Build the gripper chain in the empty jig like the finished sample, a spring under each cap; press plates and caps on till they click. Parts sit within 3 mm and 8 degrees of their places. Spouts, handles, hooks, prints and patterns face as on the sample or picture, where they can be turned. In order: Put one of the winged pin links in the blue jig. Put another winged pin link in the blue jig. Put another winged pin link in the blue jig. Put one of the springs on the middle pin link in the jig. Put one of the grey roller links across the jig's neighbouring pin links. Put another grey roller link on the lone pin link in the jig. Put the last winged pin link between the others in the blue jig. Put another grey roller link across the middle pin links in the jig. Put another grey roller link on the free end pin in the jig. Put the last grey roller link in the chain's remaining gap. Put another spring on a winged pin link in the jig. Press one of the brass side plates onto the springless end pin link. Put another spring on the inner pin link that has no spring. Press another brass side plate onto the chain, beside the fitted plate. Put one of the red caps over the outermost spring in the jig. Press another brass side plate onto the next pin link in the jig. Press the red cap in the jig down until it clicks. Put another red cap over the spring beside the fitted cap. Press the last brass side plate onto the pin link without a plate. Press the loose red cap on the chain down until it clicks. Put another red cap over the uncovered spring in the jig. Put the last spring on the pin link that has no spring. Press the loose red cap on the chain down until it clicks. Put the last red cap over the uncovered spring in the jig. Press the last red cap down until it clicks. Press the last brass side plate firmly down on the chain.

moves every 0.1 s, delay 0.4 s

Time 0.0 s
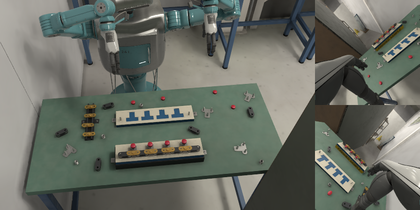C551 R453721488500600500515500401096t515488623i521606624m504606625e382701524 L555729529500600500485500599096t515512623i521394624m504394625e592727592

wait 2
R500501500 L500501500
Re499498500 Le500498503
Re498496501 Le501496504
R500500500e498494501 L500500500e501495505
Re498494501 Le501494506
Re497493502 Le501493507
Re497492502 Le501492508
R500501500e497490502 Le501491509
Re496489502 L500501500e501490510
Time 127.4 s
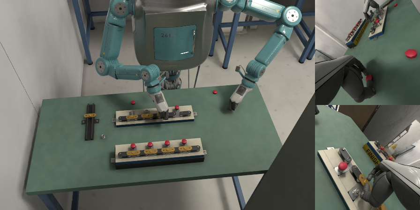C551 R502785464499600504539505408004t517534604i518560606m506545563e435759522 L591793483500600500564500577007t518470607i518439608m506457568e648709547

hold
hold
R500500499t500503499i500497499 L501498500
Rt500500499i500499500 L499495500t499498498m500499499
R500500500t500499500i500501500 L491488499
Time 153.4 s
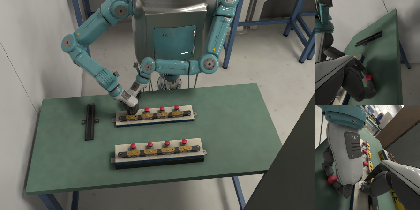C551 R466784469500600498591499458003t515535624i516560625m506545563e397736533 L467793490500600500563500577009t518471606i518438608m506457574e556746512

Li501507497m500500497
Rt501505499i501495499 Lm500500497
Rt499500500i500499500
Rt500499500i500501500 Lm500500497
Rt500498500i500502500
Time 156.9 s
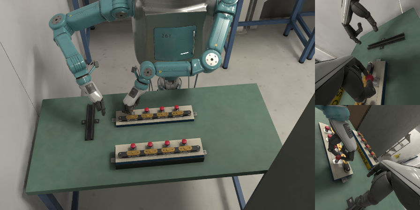C551 R429765461501600500555499417046t515505625i515588626m507543574e385717545 L467780469500600500563500577007t518469607i518439607m506456564e555731499

hold
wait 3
L500500499500500498500
L501500499500500497500
L500501499
L500502499
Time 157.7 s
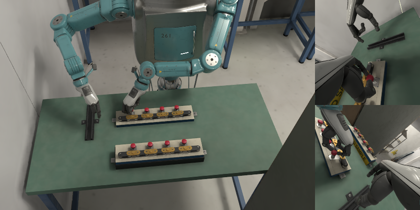C551 R426768460501600500551499414046t515505625i515588626m507543574e385719546 L467781469500600500563500577007t518469607i519439608m506456566e555732499

L500503500
L500504500
L500504500
L500504500
hold
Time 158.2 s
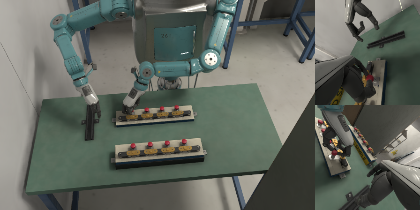C551 R426768460501600500551499414046t515505625i515588626m507543574e385719546 L467781468503600500563498577007t518469607i519439608m506456566e554731499

L500502500
hold
hold
hold
Lt500499499i500502499
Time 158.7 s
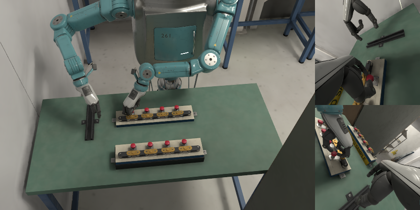C551 R426768460501600500551499414046t515505625i515588626m507543574e385719546 L467783468503600500563498577007t518469607i519439608m506456566e554732500

Lt500500501i500501500
Lt500501500i500499500
Lt500502500i500498500
Lt500504501i500497500
Lt500504501i500497500
Lt499502500i499497500m500501503
Lm500501505
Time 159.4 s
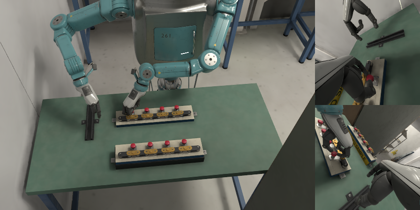C551 R426768460501600500551499414046t515505625i515588626m507543574e385719546 L467783468503600500563498577008t518470607i519439608m506456566e554732500

Lt500499499m500500506
Lm500500505
L500499500
L500497500
L500495500
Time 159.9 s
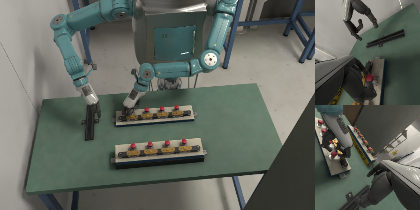C551 R426768460501600500551499414046t515505625i515588626m507543574e385719546 L467783468503600500563498577013t517473607i518434608m506457570e554732500

L500494500
L500495500t500495500i500505500
hold
L499499500500500501500i501505500
L499500500500500502500t500497500i501505500
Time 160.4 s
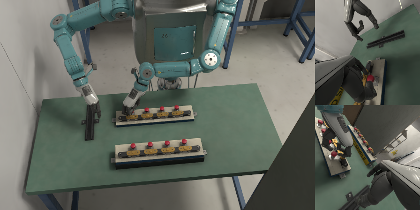C551 R426768460501600500551499414046t515505625i515588626m507543574e385719546 L467782468503600500563498577012t518473607i518434608m506457574e554732500

L500501500i501505500
L500501500500500501500t500498500i500505500
L500502500500500501500t500498500i500505500
L500505500t500497500i500505500
L500509500t500497500i501505500
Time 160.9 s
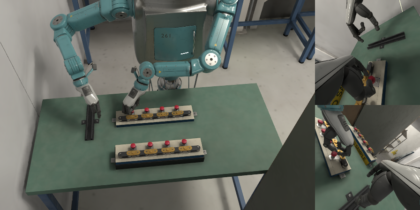C551 R426768460501600500551499414046t515505625i515588626m507543574e385719546 L467781468501600500563499577003t518467607i518441608m506457574e554731499

L500513500t500497500
L501516500t500497500
L502515500500500499500
L502509500t500505501i498488501
L502499501t500511502i497482501
